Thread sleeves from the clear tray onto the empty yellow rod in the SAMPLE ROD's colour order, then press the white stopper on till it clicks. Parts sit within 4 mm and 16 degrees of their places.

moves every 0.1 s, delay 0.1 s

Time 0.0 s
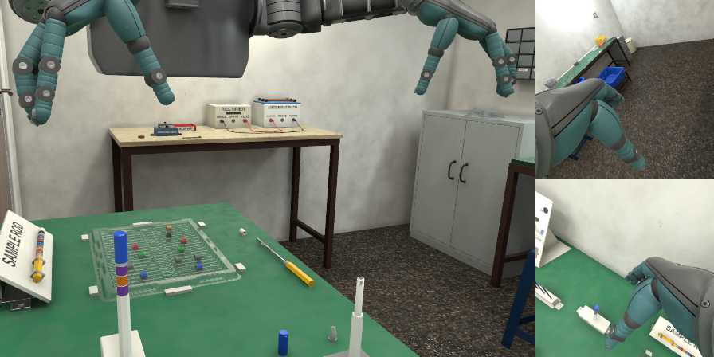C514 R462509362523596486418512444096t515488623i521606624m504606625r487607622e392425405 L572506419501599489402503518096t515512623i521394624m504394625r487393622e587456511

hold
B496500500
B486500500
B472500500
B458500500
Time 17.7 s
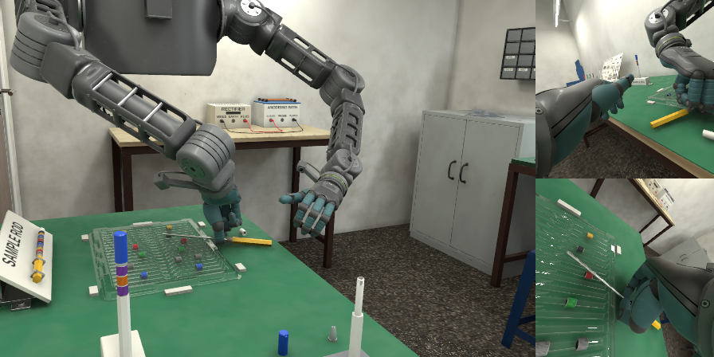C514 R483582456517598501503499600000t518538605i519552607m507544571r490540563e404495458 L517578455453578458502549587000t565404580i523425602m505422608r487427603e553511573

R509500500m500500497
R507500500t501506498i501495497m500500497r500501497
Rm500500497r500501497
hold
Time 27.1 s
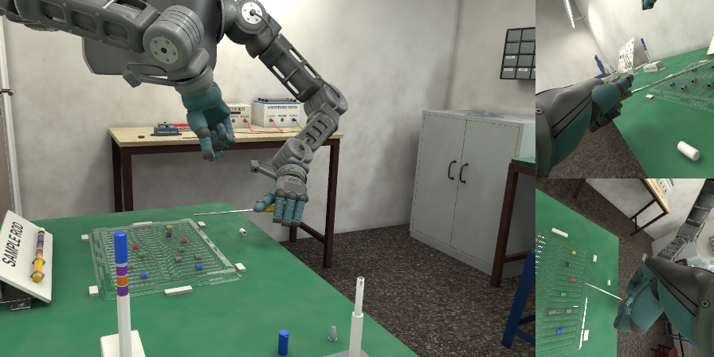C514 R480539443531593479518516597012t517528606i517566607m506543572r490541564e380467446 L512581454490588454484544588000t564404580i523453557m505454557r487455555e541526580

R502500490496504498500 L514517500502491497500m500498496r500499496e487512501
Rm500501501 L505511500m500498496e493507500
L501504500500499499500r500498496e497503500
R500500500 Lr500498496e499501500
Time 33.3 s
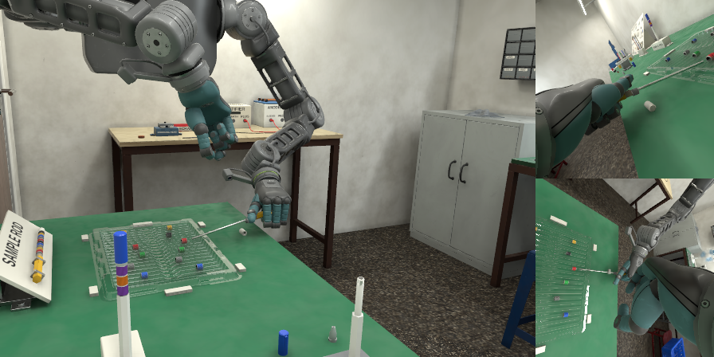C514 R480539440532591475522519596012t517528606i517566607m506544574r490540566e379467446 L504587470507591460475541588000t564404580i523453556m505455553r488457547e529534593

L491502495
L493501496
L495500497
L495499498
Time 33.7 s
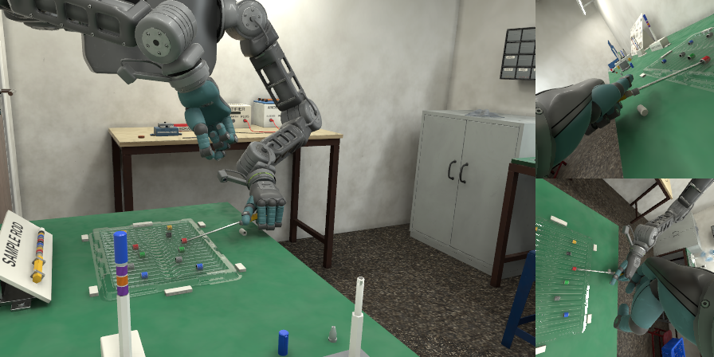C514 R480539440532591475522519596012t517528606i517566607m506544574r490540566e379467446 L501588468507591460475541588000t564404580i523453556m505455553r488457547e526536591

L495499498
L494499499
L493499498
L491498497500500502500
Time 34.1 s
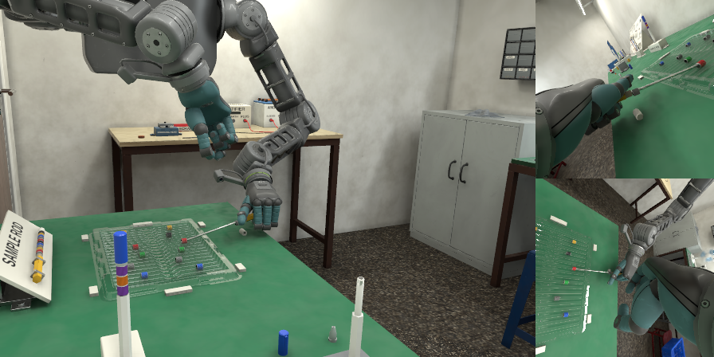C514 R480539440532591475522519596012t517528606i517566607m506544574r490540566e379467446 L499587467507591460475541588000t564404580i523453556m505455553r488457547e525537590

L490496496497500511500
L490494498495500521500
L490491504493500529500e503495515
L489488508491500533500e501495521
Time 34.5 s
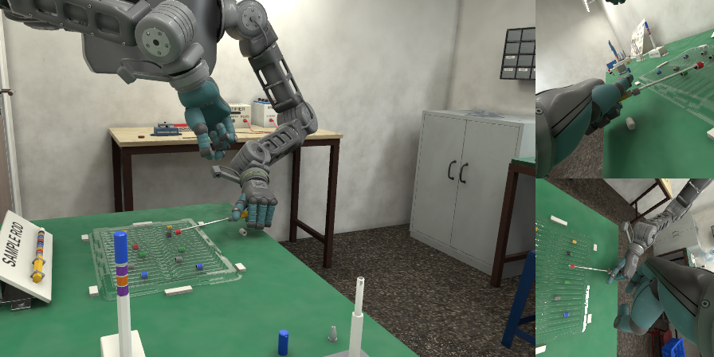C514 R480539440532591475522519596012t517528606i517566607m506544574r490540566e379467446 L494585466490589455467540586000t564404580i523453556m505455553r488457547e524537593

L488487513490501535500e496496526
L488487517491502533500e490497528
L491489520493502525500e489496528
L494493522496501514500
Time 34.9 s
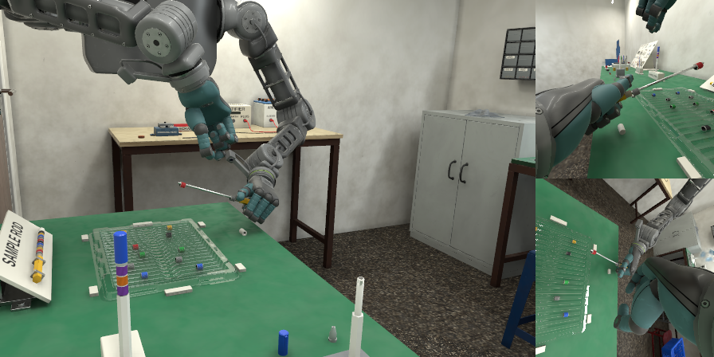C514 R480539440532591475522519596012t517528606i517566607m506544574r490540566e379467446 L488579471452568445451532581000t564404580i523453556m505455553r488457547e522535604

L497499523499500503500
L500503523502499493500
L504508521505499481500
L508513519508499471500
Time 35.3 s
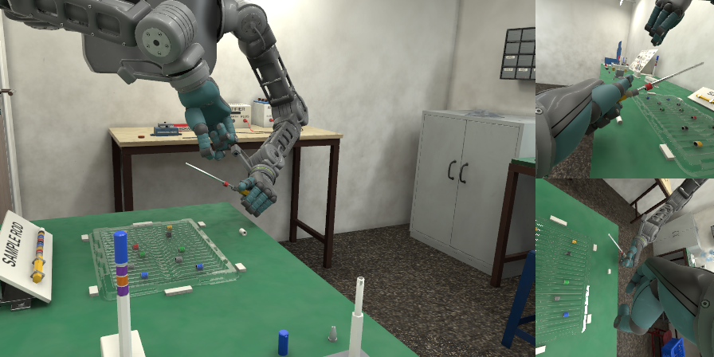C514 R480539440532591475522519596012t517528606i517566607m506544574r490540566e379467446 L486579481451567444451531581000t564404580i523453556m505455553r488457547e519533612

L510514515509499466500
L510512511509499466500e503500498
L509510507508499470500e503502494
L509508503506500475500
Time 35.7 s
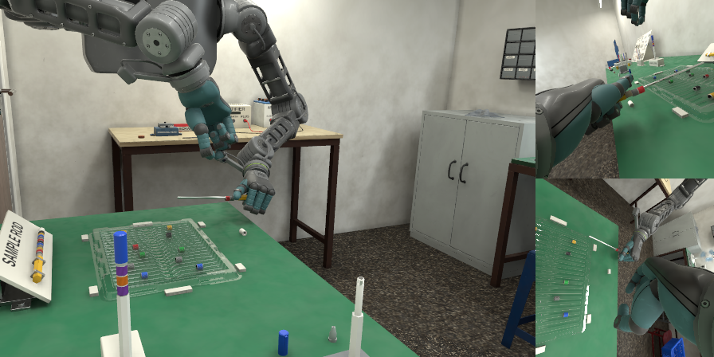C514 R480539440532591475522519596012t517528606i517566607m506544574r490540566e379467446 L492585487489588455467540586000t564404580i523453556m505455553r488457547e520532612

L504504500504500484500
L498502498503500492500
L496501499
hold
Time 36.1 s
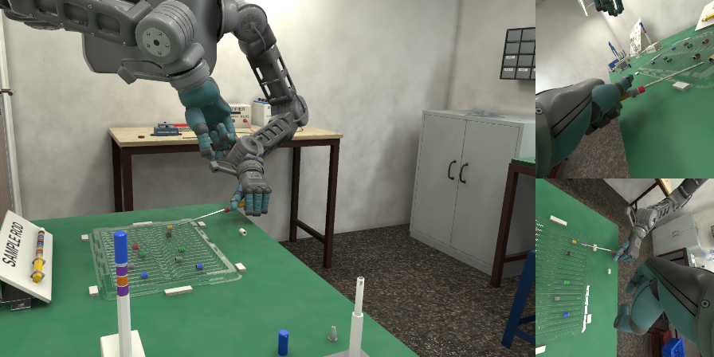C514 R480539440532591475522519596012t517528606i517566607m506544574r490540566e379467446 L493587487507591460475540588000t564404580i523453556m505455553r488457547e519534610

hold
L496501498
L491502496
L490501496
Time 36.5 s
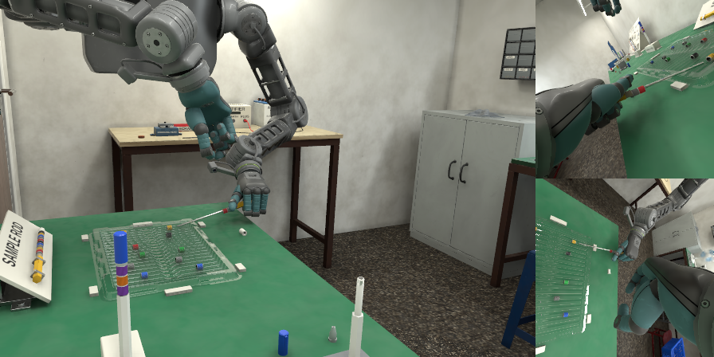C514 R481539440532591475522519596012t517528606i517566607m506544574r490540566e380467446 L492587487507591460475540588000t564404580i523453556m505455553r488457547e517535609

L493501497
L496500498
L495499497
L494499498
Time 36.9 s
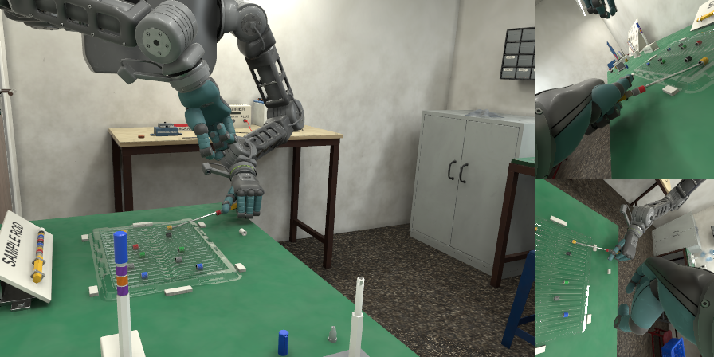C514 R480539440532591475522519596012t517528606i517566607m506544574r490540566e380467446 L489588486507591460475540588000t564404580i523453556m505455553r488457547e515536608

L494500499
L493499498
L492498496499500502500
L491495494497500511500
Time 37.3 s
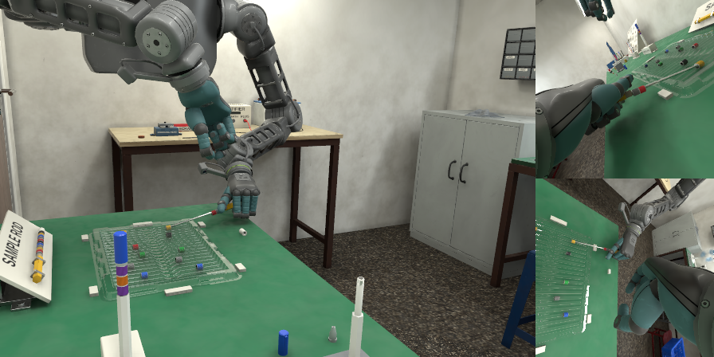C514 R480539440532591475522519596012t517528606i517566607m506544574r490540566e379467446 L487587485506591460475540588000t564404580i523453556m505455553r488457547e513538607

L492493493494500522500
L496490488492500529500
L499489480491501533500e511498494
L503487471491501534500
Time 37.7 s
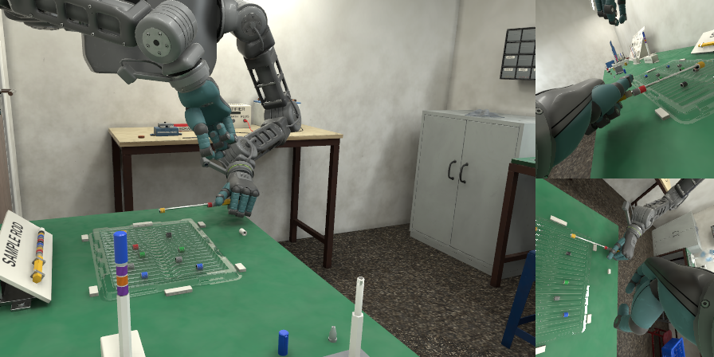C514 R480539440532591475522519596012t517528606i517566607m506544574r490540566e379467446 L483584480478585452462538584000t564404580i523453556m505455553r488457547e515537607

L509486466491502533500
L515488463493501525500
L519492461496501514500
L521498461499500503500
